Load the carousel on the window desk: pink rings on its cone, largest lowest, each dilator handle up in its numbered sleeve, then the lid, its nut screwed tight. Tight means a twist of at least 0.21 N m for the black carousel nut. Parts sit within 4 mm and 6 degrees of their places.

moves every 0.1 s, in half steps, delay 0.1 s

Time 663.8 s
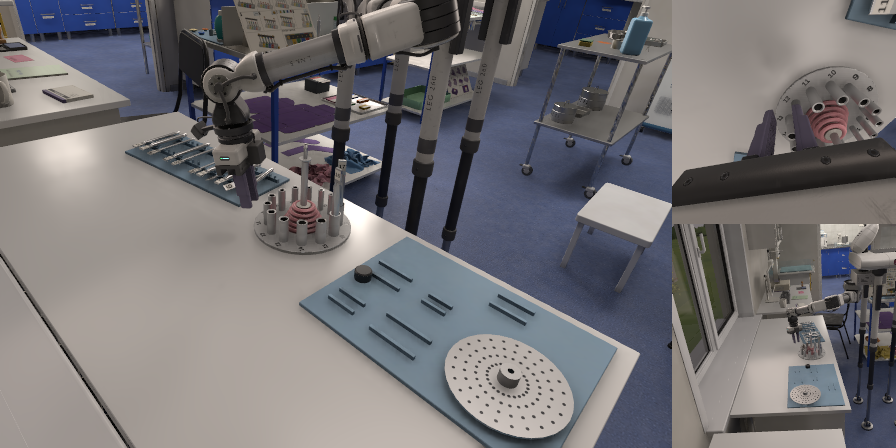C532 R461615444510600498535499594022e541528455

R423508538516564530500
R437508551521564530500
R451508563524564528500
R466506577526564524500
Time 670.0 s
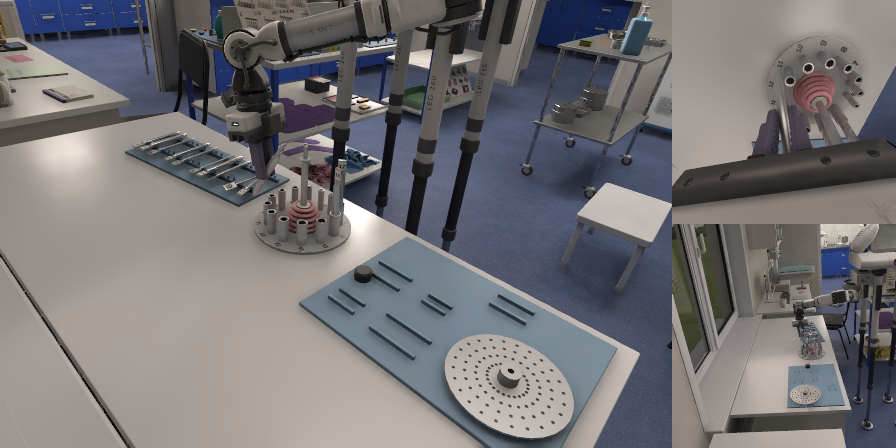C532 R478602448522597489543500590014e550514461

R596484478492436458500
R581486476496436458500
R567488478500440460500
R546492480503450468500
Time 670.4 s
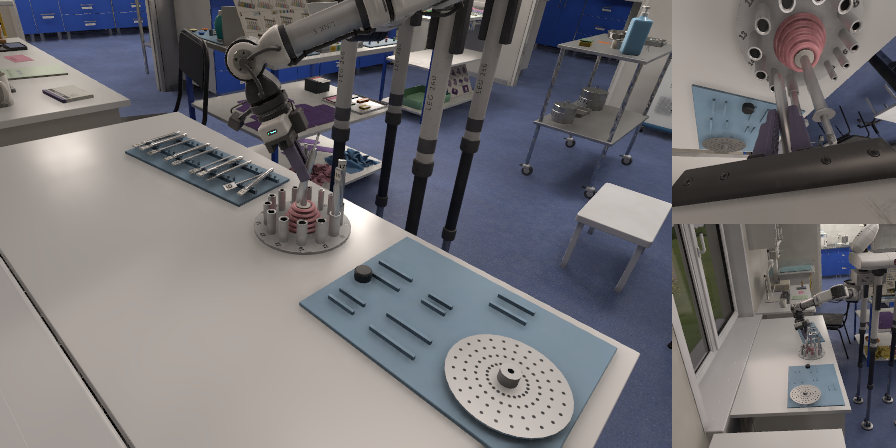C532 R497599443552585501498500600014e545511460

R527500487504462475500
R513508493503478486500
R504514497
R500510500
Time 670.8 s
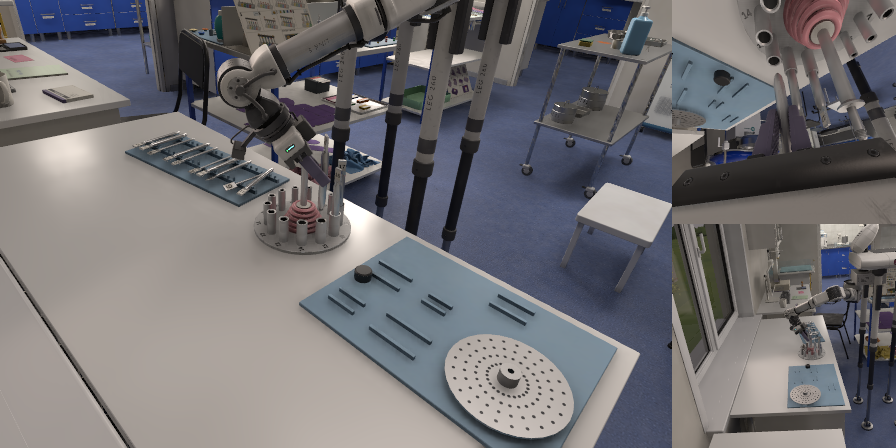C532 R502600440562576516474500597014e541514458

hold
hold
hold
R501502498
R502506496503498499500
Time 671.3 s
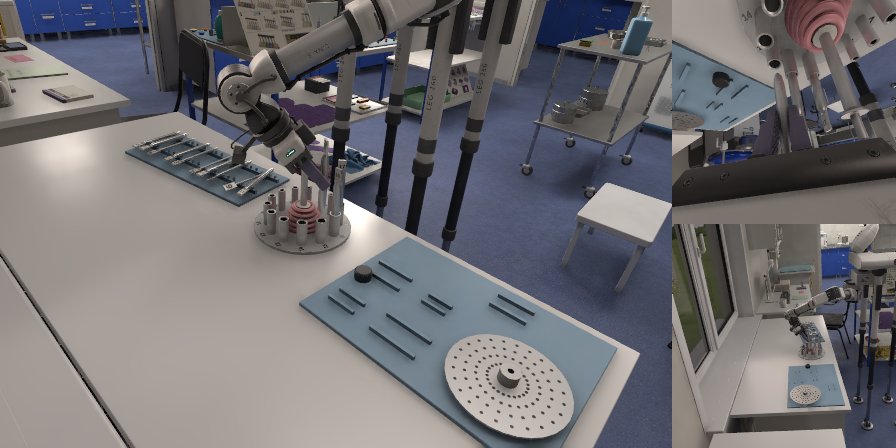C532 R502601440562576516475500597014e541514458

R501514498
R500522500
R500530500
R498534499
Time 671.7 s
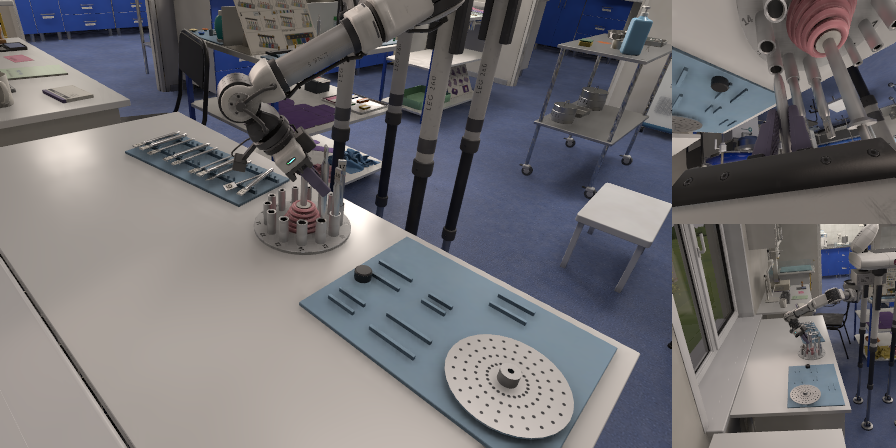C532 R502605440563576518474499597014e540517457

R498538499
R500542500
R500542500
R499538502
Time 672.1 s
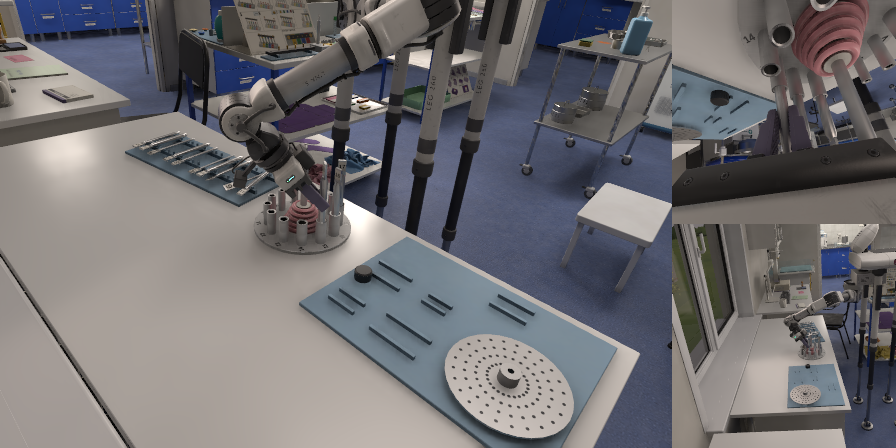C532 R502614440563576518474499597014e539523455

R500526500
R500512500
R500504500
hold
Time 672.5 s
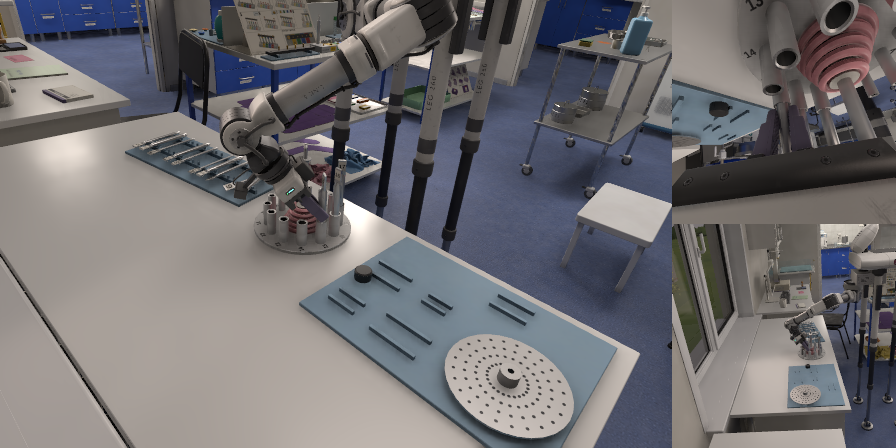C532 R502618440563576518474499597014e538525455

hold
R500500500500500500510
R500500500500500500507
hold
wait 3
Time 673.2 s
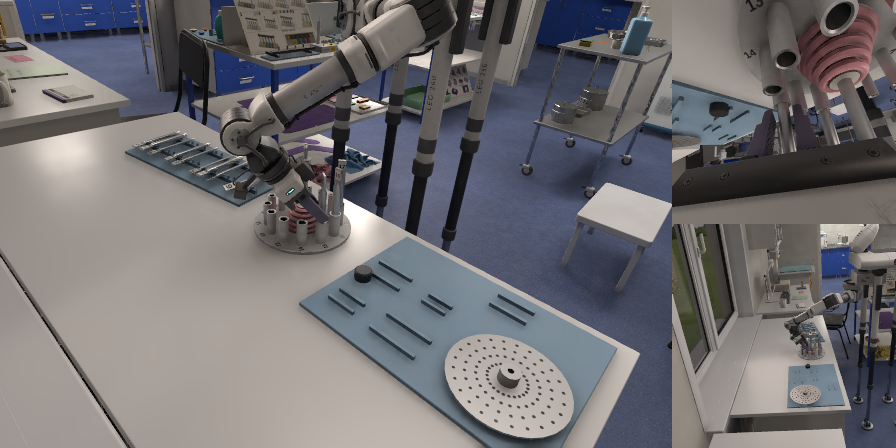C532 R502618440563576518474499597021e538525455

hold
hold
hold
R492490498
R482478496
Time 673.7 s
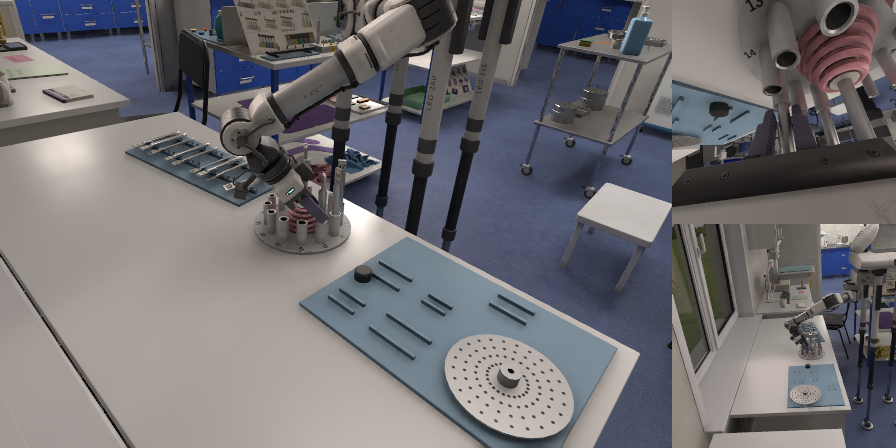C532 R502618440563576518474499597021e538525455

R474470494
R469468496499502502500
R467480508499510506500
R462496523498520513500
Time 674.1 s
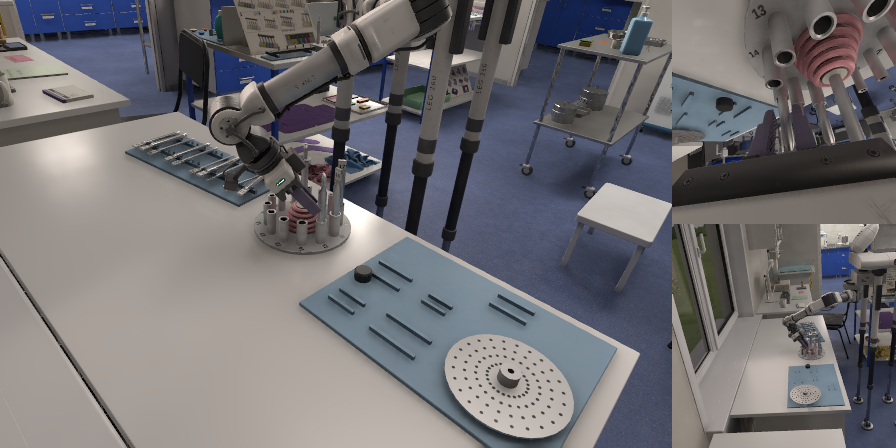C532 R496612439562577517475499597021e535522455

R441508547496536522500e504496502
R418510566497550532500
R404512580501558538500
R400512584505560540500
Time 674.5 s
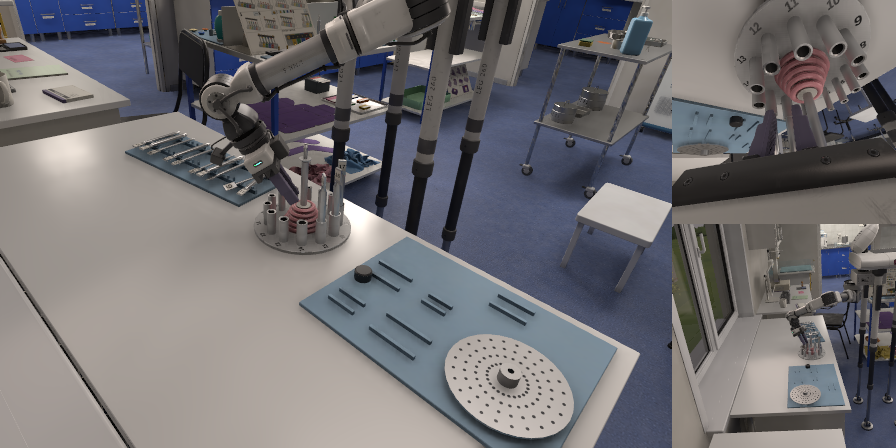C532 R483613450549587499504499600021e535521455

R397512590509562540500
R396512591513562538500
R397510594518562536500
R396510596522562536500
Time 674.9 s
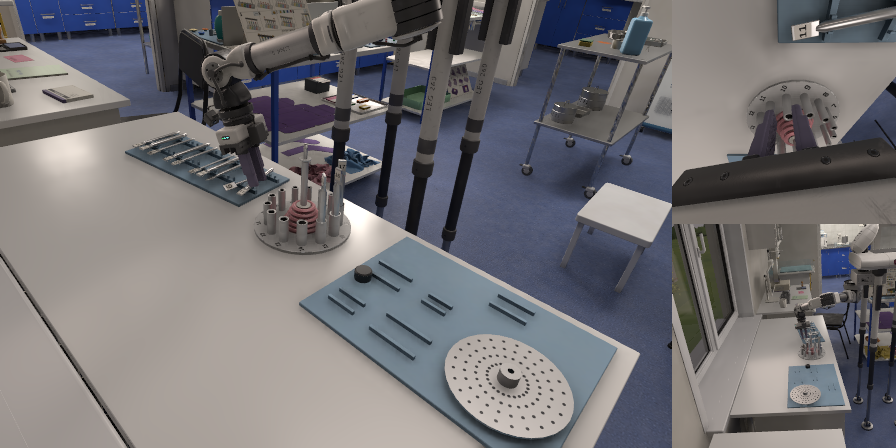C532 R461615469520597490548499588021e530525453

R398508597526562533500e474556489
R399508599530562529500
R401508600534562526500
R401508600536562522500
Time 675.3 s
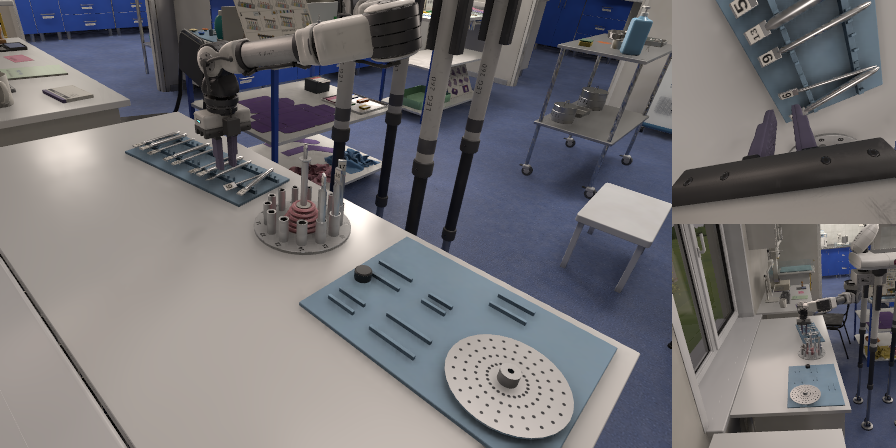C532 R441616491497600506581499558021e521537452

R404506602538562517500
R408506604540562513500
R410504605542562510500
R413504604542562505500
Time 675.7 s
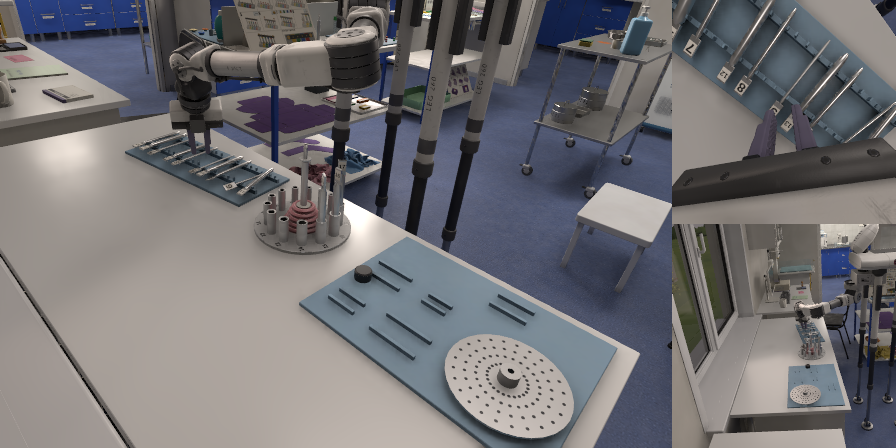C532 R421618512495593536599499516021e502551454

R413502602542562501500
R417502599540560495500
R421500597538560490500
R425500592537558489500
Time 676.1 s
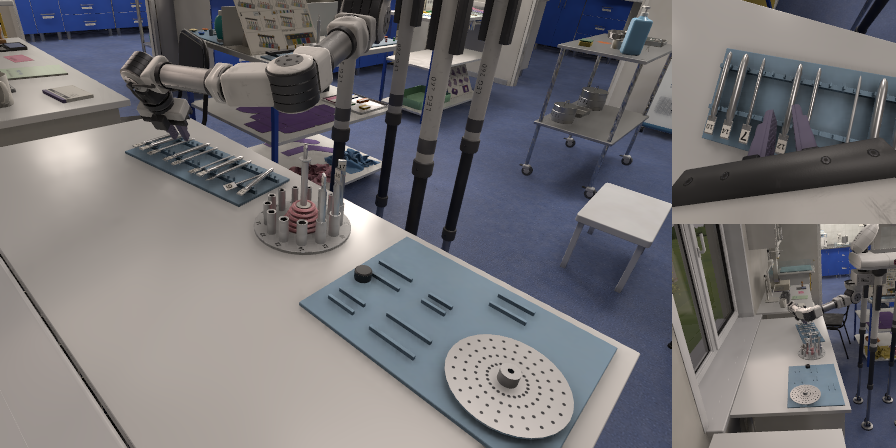C532 R404618533519578559596499471021e472563469

R441506573529546490500
R459512551520532492500
R479516525509516496500
R491518509
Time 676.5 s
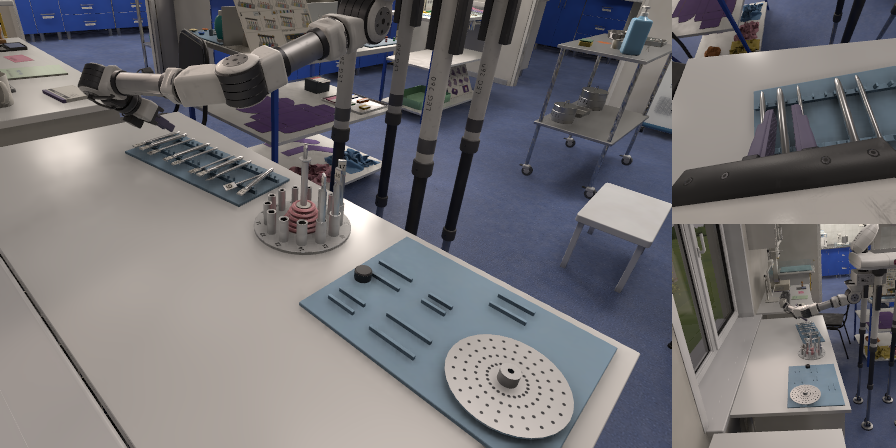C532 R393619548543564563582500443021e453567488

R498512499
R500506500500500500500
hold
hold
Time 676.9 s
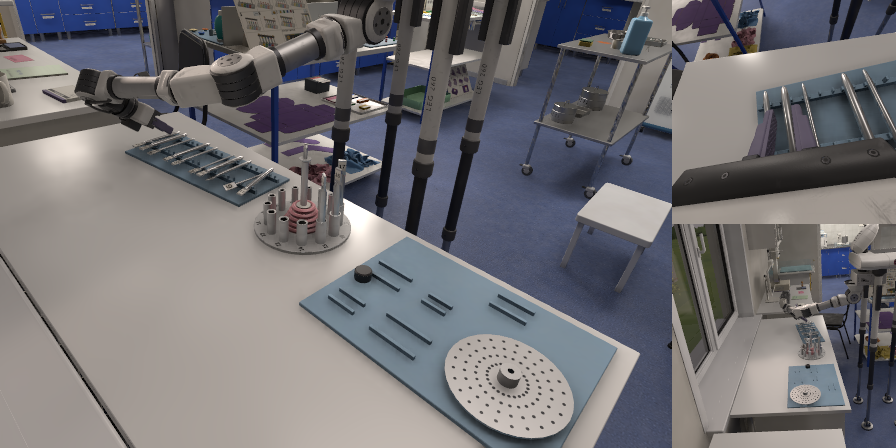C532 R392622548544564563582500443021e453568488

R502502496497500501503
R503506495
R502516496497500501500
R500526500
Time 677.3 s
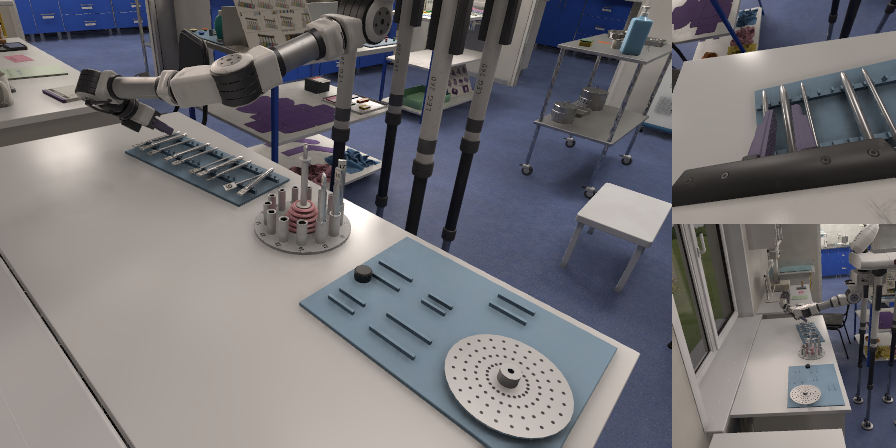C532 R393623547544565562582500443021e453568488

R499530502
R500528500
R500520500
R500510500
